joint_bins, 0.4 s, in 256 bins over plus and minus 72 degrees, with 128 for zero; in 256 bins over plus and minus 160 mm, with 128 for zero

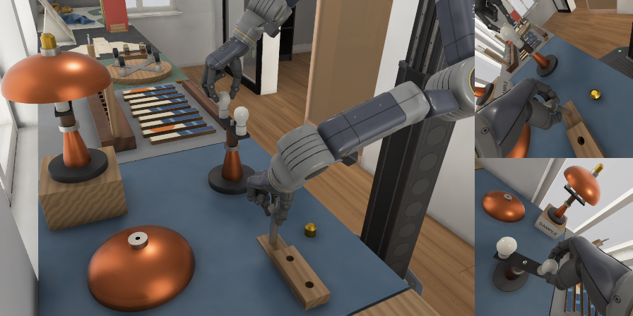R joints 22 42 -82 96 11 -80 60, 477 2 1007, 0 1 -100, 99 11 0, 27, tips 15 26 124, 24 68 125, 6 67 125, -10 43 56, -22 41 51. L joints 64 39 -70 56 75 -81 -103, 432 311 864, 0 0 -100, -10 99 0, 17, tips 16 -31 124, 24 -63 125, 6 -63 125, -10 -40 66, -22 -39 60. Torso joints 751. Base. Camera 643 876 1348, -20 -84 -51, -97 22 0

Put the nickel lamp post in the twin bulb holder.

126 128 129 127 126 125 132 31 128 128 128 128 128 128 128 128 128 128 128 128 128 128 128 128 128 128 128 128 128 128 0 127 127 128 128 130 128 129 129 128 128 128 128 128 128 128 128 128 128 128
